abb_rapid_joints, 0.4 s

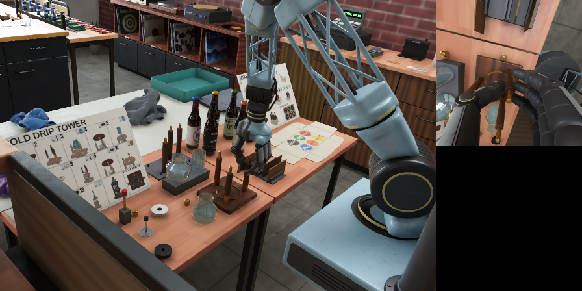R joints -26 40 -49 126 53 38 104, 554 -134 124, 1 0 -100, -97 -23 -1, 16, tips 0 -20 176, 30 15 177, 0 20 179, -30 12 177. Torso joints 505. Base. Camera -95 791 772, 58 -67 -46, -72 -69 10
MoveAbsJ [-25.5,39.9,-49.3,126.5,53.3,37.5,103.8], vmax, fine, tool0;
g_MoveTo 15.8;
Set_thumb [0.0,-19.6,175.8];
Set_index [30.3,14.6,177.0];
Set_middle [0.0,19.5,178.6];
Set_ring [-30.3,12.3,176.9];
Set_torso [504.5];
Set_base [0.0,0.0,0.0];

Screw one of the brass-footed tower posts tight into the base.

MoveAbsJ [-31.3,45.1,-57.4,126.6,60.8,43.3,137.2], vmax, fine, tool0;
g_MoveTo 0.3;
Set_thumb [0.0,-9.4,172.6];
Set_index [30.3,12.4,176.6];
Set_middle [0.0,9.5,175.4];
Set_ring [-30.3,10.4,176.6];
Set_base [-0.2,0.0,0.0];
